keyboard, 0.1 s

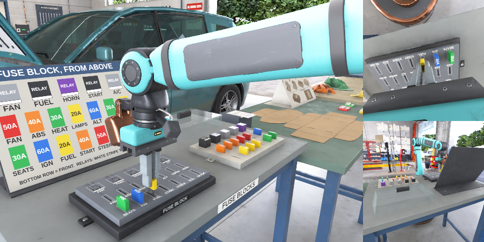R -61 285 536, 0 100 0, -68 0 -73, 8. Camera 354, 0 28 96, 100 -1 0

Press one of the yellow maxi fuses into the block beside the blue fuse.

> f5 x8
